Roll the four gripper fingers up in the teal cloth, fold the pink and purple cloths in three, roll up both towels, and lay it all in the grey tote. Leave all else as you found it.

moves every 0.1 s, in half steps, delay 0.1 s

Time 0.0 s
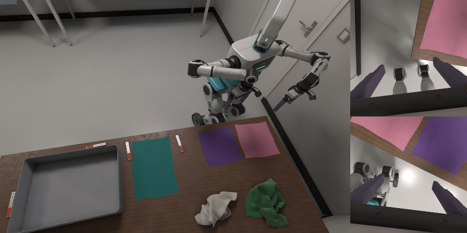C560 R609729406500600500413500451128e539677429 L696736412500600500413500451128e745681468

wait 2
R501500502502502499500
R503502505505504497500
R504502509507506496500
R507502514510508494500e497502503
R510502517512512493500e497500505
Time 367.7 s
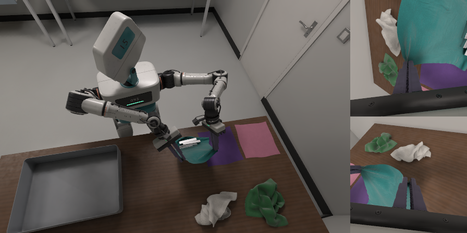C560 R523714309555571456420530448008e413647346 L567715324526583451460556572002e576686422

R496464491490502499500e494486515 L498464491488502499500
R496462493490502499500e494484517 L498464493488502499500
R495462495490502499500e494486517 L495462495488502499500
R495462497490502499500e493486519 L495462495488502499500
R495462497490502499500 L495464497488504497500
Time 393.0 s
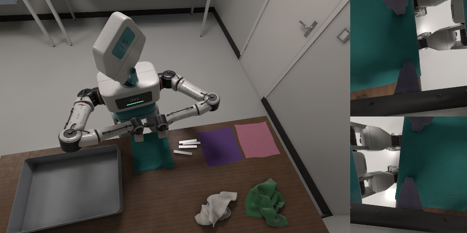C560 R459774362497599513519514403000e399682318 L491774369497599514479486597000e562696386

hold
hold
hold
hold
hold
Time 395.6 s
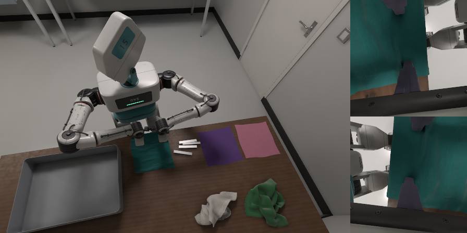C560 R460774355497599514520514403000e396684317 L493774362497599514480486597000e561697385

R504502476e496496501 L504502476
R503502478 L506502477e493494494
R505502479 L506502477
R505502479 L505502479
R503502486 L503502486
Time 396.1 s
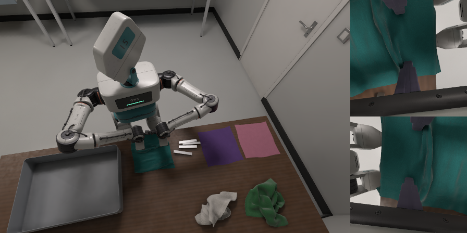C560 R461774349497599514520514403000e395684317 L494774356497599514479486597000e560696384

hold
hold
hold
hold
hold
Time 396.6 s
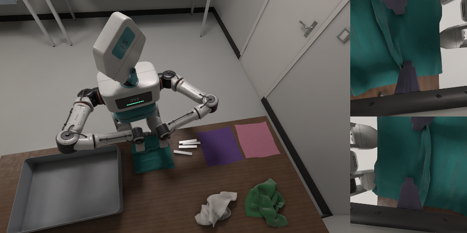C560 R462774348497599514520514403000e395684317 L494774355497599514480486597000e560696383

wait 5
R500500500
R500492500e498492500 L500492500e500492500
R500476500e498476500 L500478500e500476500
R500460500e498462500 L500462500e500462500
R500450500e498456500 L500450500e501456502
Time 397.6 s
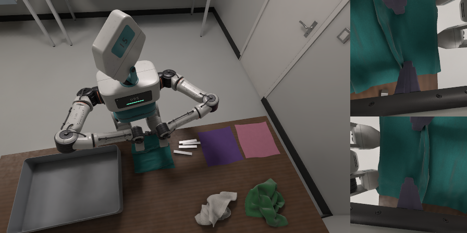C560 R462769348497599513520514403000e395679317 L494769355497599514479486597000e560691383

R500450500e498454501 L500448500e501454502
R500460500e500460500 L500460500e500460500
R500464500e500462500 L500464500e500462500
R500464500e500464500 L500464500e500464500
R500464500e500464500 L500464500e500464500
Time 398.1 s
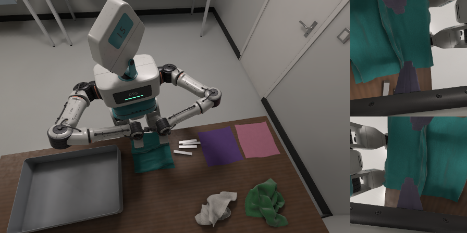C560 R462757348497599514520514403000e395668317 L494757355497599514479486597000e560680384

R500466500e500464500 L500464500e500464500
R500468500e500466500 L500466498e500466500
R500476500e502470499 L500476498e500470498
R502488500e502482499 L500490500e503482497
Re502494499
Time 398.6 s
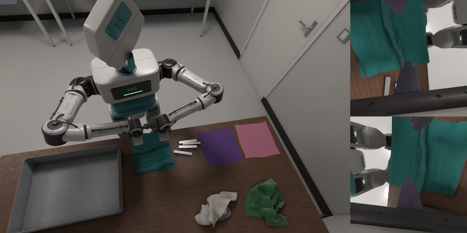C560 R462749348497599513520514403000e395660317 L494750354497599514479486597000e560672383

R500502500
hold
hold
R500498500 B498500500
B490500500
B475500500
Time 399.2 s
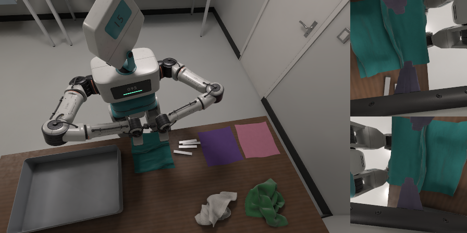C560 R461750348497599514520514403000e395660318 L494750355497599514480486597000e559672385

B460500500
B451500500
B449500500
B454500500
B465500500
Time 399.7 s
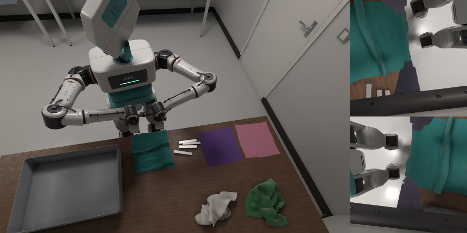C560 R453750370497599513520514403000e386660341 L486750377497599514479486597000e551672408

B481500500
hold
hold
hold
hold
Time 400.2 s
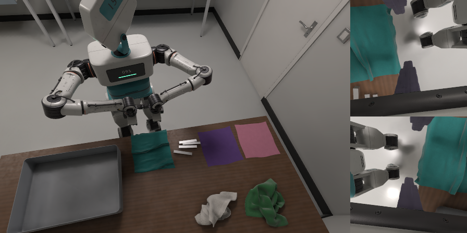C560 R451750376497599514520514403000e384660345 L483750383497599514479486597000e549672412

hold
hold
hold
B496500500
B484500500
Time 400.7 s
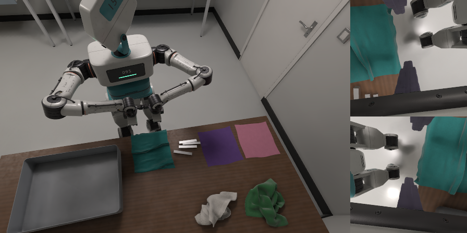C560 R450750377497599514520514403000e384660346 L483750384497599514479486597000e549672413

B468500500
B455500500
B450500501
B453500501
B464500500
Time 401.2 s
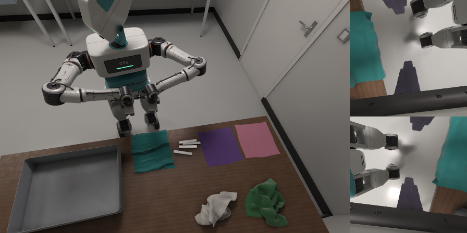C560 R442750398497599513520514403000e376660367 L475750405497599514479486597000e541672434

B480500500
hold
hold
hold
hold
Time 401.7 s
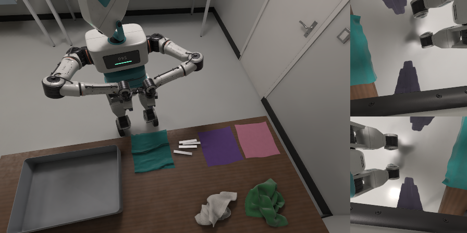C560 R441750402497599514520514403000e374660371 L473750409497599514479486597000e539672439

hold
hold
hold
R507512479490500489510 L515512481488500507510
R514524460483500479516 L530522462476500513516
R518526455479500476500 L535526457471500515500
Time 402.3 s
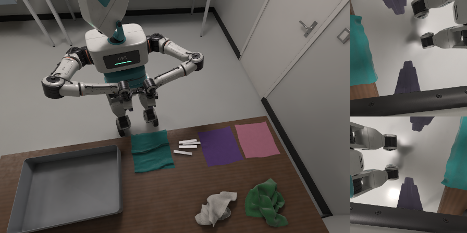C560 R442751399503600509521508403000e371660371 L476752407494600508480491597000e543674444

R516526454479500476524 L533526459470502513524
R515524458479500478500 L531526460470502511500
R514524462479498478508 L528524464470502511508
R513524464476498480500e484510496 L527522468470502511500
R510522468476498480508e488512497 L524522471471502509508
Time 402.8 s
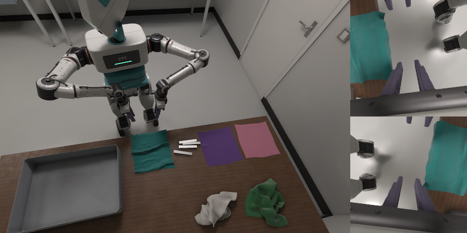C560 R446759388524597489521484404032e366663370 L484758396482596481481516597032e553682460

R509522473478498482500 L518522476471502507500
R507522479480498482503 L515522481474502506504
R508520484477498484500 L512522485474502506500
R506520485477496484500 L512522486472502505503
R507518487475496485500 L511520488472502503500
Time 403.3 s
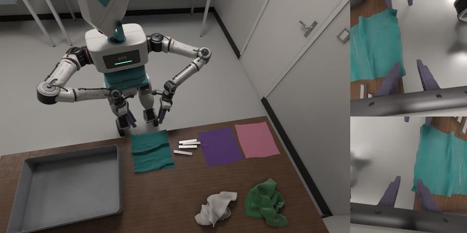C560 R448765382540587470519461410043e363672369 L489765390475587457481539590047e556688473

R505518487474498487505 L509518490473502501504
R505518489474496487500 L509520490471502501500
R505518489472496487503 L509520490471502499504
R505518489472496487500 L509518490469502498500
R505516489472496489500e498574508 L509516490470502497503
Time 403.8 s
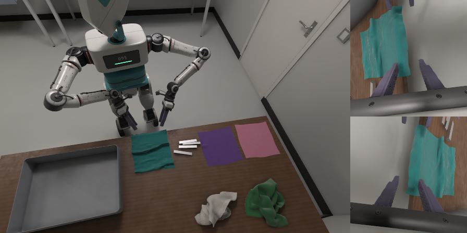C560 R449770379551572453515438423051e365687368 L491770387473572436483562577055e557696483

R504516491469498490500e493584511 L508516492470502495500
R502514492469498492505e494580515 L504516491468502494504
R501514494469496492500e495572519 L503516495468500494500
R501514494471496493500e493564521 L503514497471500493500
R501508496483498496500e497540514 L501508496481502493500
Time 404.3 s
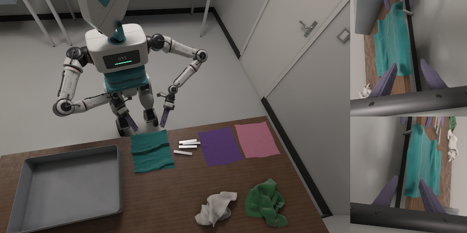C560 R450774377558552437511418444056e363707373 L493775386475553419487581557062e554708492

Re499512504 L500502498
R500500500 L500498498498500500500
R500500500500500500500
hold
L500500500
hold
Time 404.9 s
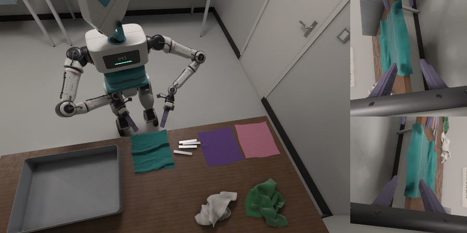C560 R450775376559548434511415448056e363709373 L493775385476549416489585552062e553710493

R497504497492500498500e496516507 L503502497492498498497
R495508488480500497500e487538517 L506508491481498495500
R492512483474500496497e482550524 L507512487475496494500e479544517
R492510483475500494500e479546526 L507510487475496494496
R494508484479500495500e482536522 L508508485479498495493
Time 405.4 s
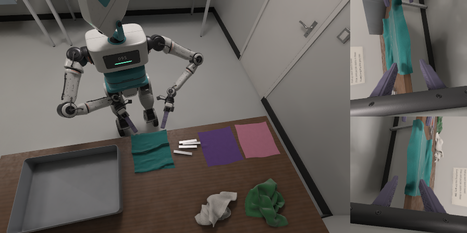C560 R449777373560534428508407463056e360718378 L494777383480535409492592537055e549718496

R496504484484500496500e484522515 L505506487484498496500
R500502484492500498500e485512509 L504502484
R503502480e486504505 L504500483
R502500482e489498501 L505498481498500500500
R502498484 L504498484
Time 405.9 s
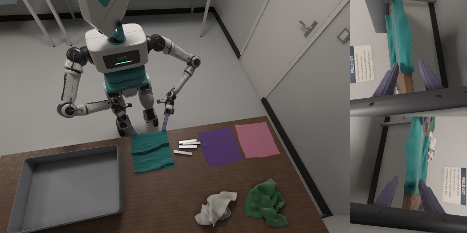C560 R449778369560528425506405470053e356721380 L496778378481528406493595530052e546723495

R503496488 L502496490
R501490494 L501490496
R500484500 L500486500
R500482502 L500482500
R500482502 L500482500
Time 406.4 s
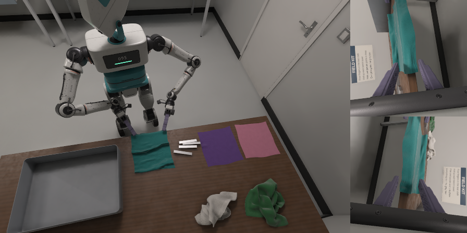C560 R449775367560528425506405469053e355719379 L496775377481528406493595530052e547721495

R500484502 L499484504
R499486504 L499486506
R499486506 L499486506
R499488506 L499488506
R499488504 L499488504
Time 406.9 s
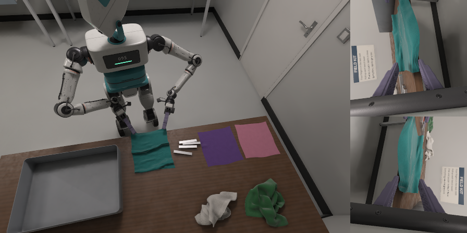C560 R449771368560528425506405469053e354718379 L496771378481528406493595530052e549719496

R500488502 L500488502
R500488502 L500488502
R501492502 L500492502
L500496500
R500498500
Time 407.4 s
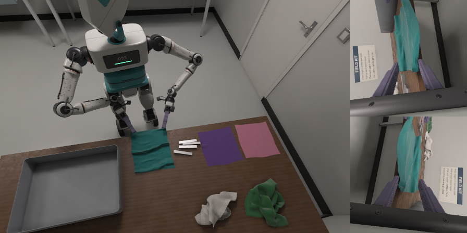C560 R449768369560528425506405470053e353718379 L496769379481528406493595530052e549717496

hold
R500500500
hold
R500510498 L500508498
R501526494e508506500 L501524494
R501536494 L501534494
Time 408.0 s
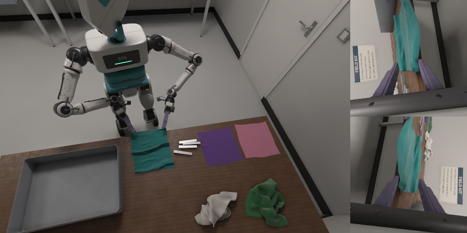C560 R449771368560528425506405470053e354718379 L496771378481528406493595530052e549719496

R501536496 L501534496
R499532498 L500528498
R500522498 L500522498
R501514494 L501516494
R503506488 L503506488
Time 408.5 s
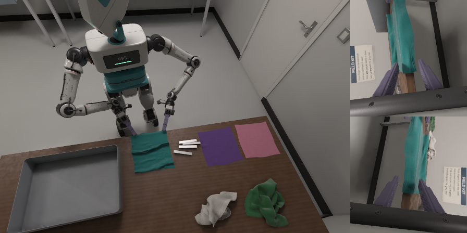C560 R449778367560528425506405470053e355721380 L496778377481528406493595530052e546724495

R504500484 L502498484
R504496484 L504496483
R501494488 L503496488
R500492494 L501494494
R500488500 L500490500
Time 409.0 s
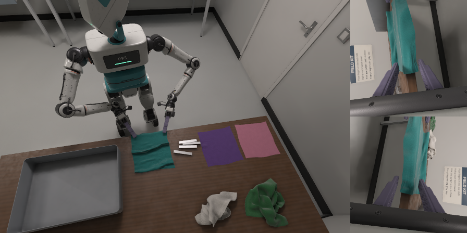C560 R450777364560528425506405470053e355720379 L497777373481528406493595530052e546724493

R500486500e503490495 L500490502
R500490502 L499492504
R499494506 L499496506
R498498508 L498496508
R498498510 L498496510
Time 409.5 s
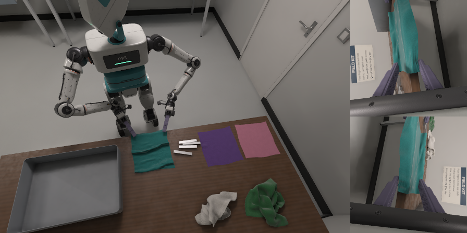C560 R449775365560528425506405470053e355719379 L496775375481528406493595530052e547722494

R499496512 L498496510
R497496514 L497494512
R498496510 L499492512
R499492506 L500490508
R499488504 L500488502
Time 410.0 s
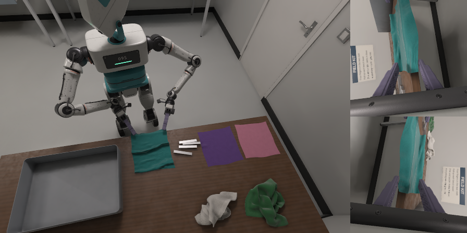C560 R449773368560528425506405469053e354719379 L496773378481528406493595530052e548721496

R500486502 L500486500
R500486500 L500486500
R500486500 L500486500
R500486500 L498486500
R500486500 L500486500
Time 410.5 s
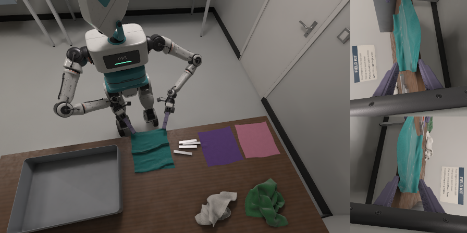C560 R449770368560528425506405469053e353718379 L496770378481528406493595530052e549719496

R502490500 L500490500
hold
hold
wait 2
R497496495500500500497 L503496497
R496492491 L503494495500500500497
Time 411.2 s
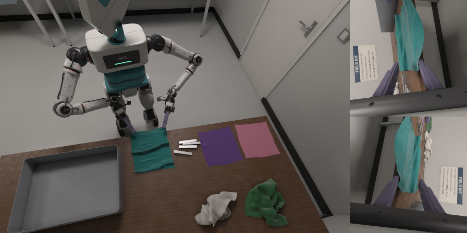C560 R449768368560528425506405470053e353717378 L496768377481528406493595530052e549718496

R496492491 L503494495
R497496495e501490494
R499498498500500500489e503494497 L502500499500500500493
R500500500500500500483 L500502500500500500484
R500506502 L500506502
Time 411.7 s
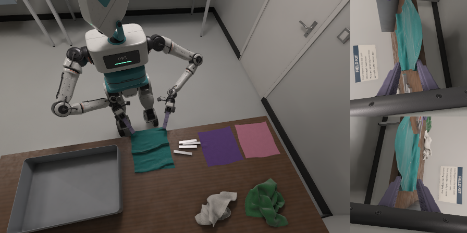C560 R448767366560528425506405469033e352715377 L497767377481528406493595530033e550717496

R500508502500500500492 L499510504500500500492
R501510502 L500510502
R500510502500500500492 L500510502500500500492e501500496
R499510504 L499510504
R499510504500500500492 L499510504500500500492
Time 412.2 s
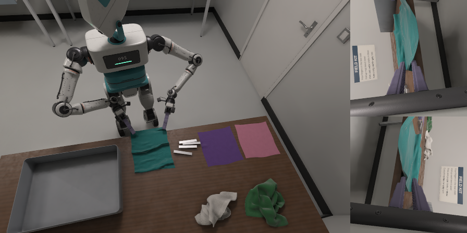C560 R448769367560528425506405470017e353717378 L496770377481528406494595530017e549718496

R500510502 L499512504
R500508502500500500495 L500510502500500500495
R500506502 L500506502
L500504502
R500502500
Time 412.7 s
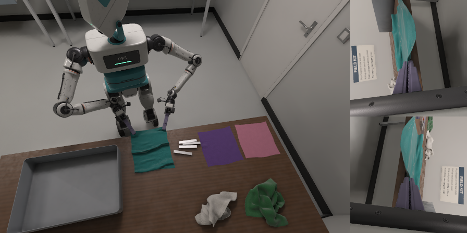C560 R448771367560528425506405470002e353718379 L496772378481528406493595530002e549719496

hold
hold
hold
R500494502 L500492500502500500500
R500484502502500500500 L500482500
R500474502504500501500 L500470500504500499500
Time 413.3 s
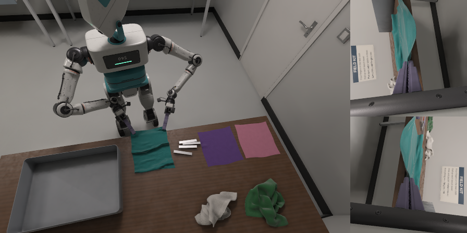C560 R448770368560528425506405469002e353717379 L496770378481529406493595531002e549718496

R499470504506500501500e496478491 L500466500506500500500
R500480502 L500476500
hold
hold
hold
hold
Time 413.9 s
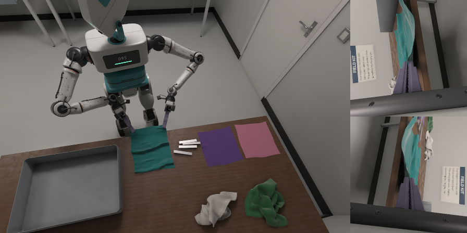C560 R448766368560531426507406466002e352714377 L496766378481532407493594533002e551714495

R501478486510500502500 L505478487510500502500
R501456473521500505500 L511454474521500505500
R502446469525500506500 L509444471526502504500
R501444473523502506500 L508446475526502504500
R502440478521500505500e481424487 L509442480523502506500
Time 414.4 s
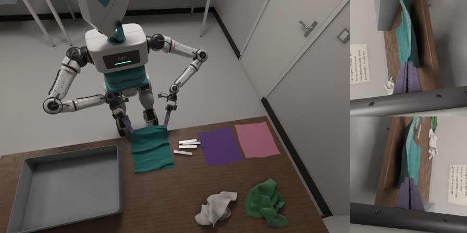C560 R448755362558545432510413451002e346701374 L498755372479546414491587549002e556701488

R501438482522500503500 L509440482523502508500
R500436485522500503500 L505436487521502507500
R499434489522498503500 L504434491519502507500
R498432493520498503500 L505432495521502507500
R497428495520498503500 L505428497520504509500
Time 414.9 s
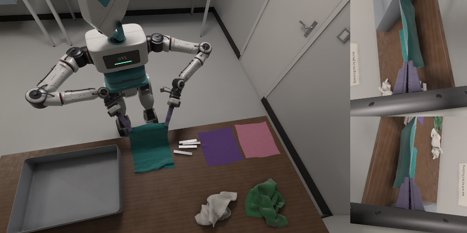C560 R448736359557559443514425435002e340682374 L500737369474560424487575565002e558684482

R497426497520498503500e478432513 L502424499518504509500
R495422497520500501500e477434517 L504420499518504509500
R494420499518500501500 L504418501518504509500e497458489
R494420499518498502500 L504416501516504510500
R494422499516498500500 L506420501514504510500
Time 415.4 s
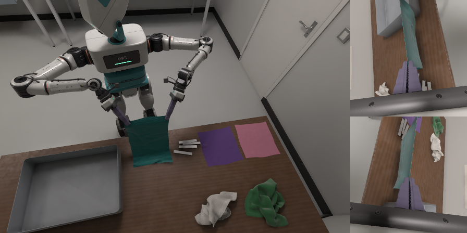C560 R448714359558569456516438423002e334665378 L500714369465569437484562577002e557673479

R494424499515498500500 L506424501513504507500
R494426500513498499500 L503424503511504507500
R494428500511498499500 L505426505509502506500
R493432502509498498500 L505430505509502506500
R493434502509498498500 L505432505509502506500e493474488
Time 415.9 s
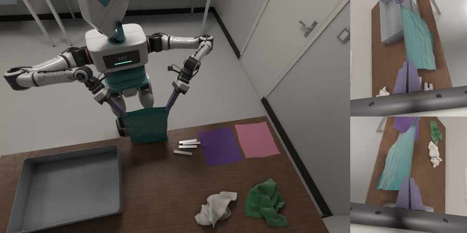C560 R448693360562571467517446418002e332659381 L500694371457572445484554583002e556667474

R493436504509498498500 L504434507507500506500e492472492
R493442504506498500500e502478509 L504440507505500505500
R495466503504500501500 L505464505
L508488500
R495502495
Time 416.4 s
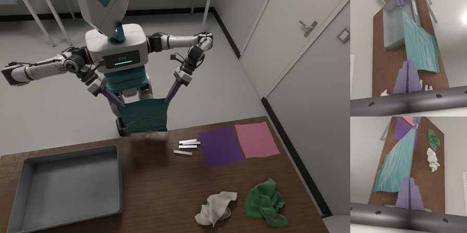C560 R448681362564571471518450415002e333655382 L499681372453572448483550585002e554662472

hold
hold
hold
R495506495
hold
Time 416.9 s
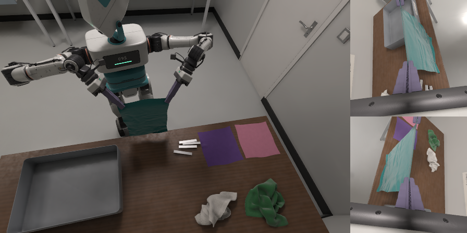C560 R448681362564571471518450415002e333655382 L499681372453572448483550585002e554662472

hold
hold
hold
hold
hold
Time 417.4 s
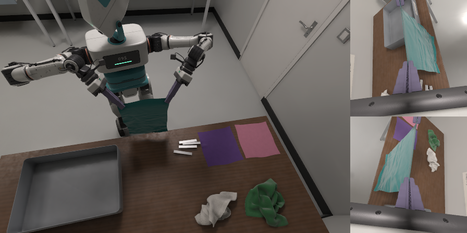C560 R448681362564571471518450415002e333655382 L499681372453572448483550585002e554662472

hold
hold
hold
hold
hold
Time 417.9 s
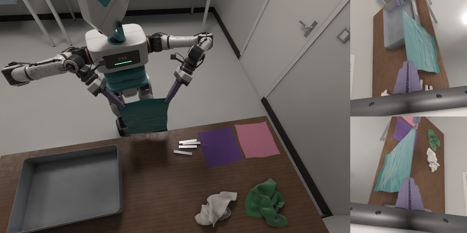C560 R448681362564571471518450415002e333655382 L499681372453572448483550585002e554662472

hold
hold
hold
hold
hold
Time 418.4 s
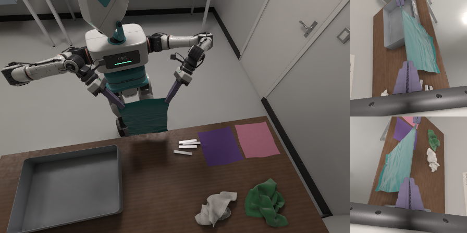C560 R448681362564571471518450415002e333655382 L499681372453572448483550585002e554662472

hold
R485526519500504506500 L493524521503494497500
R478548540501508511500 L479546542506492491500
R475558541501508513500 L477556544507492489500
R478562530503506513500 L478560530508494492500
R482568514505506512500 L478568515510494492500
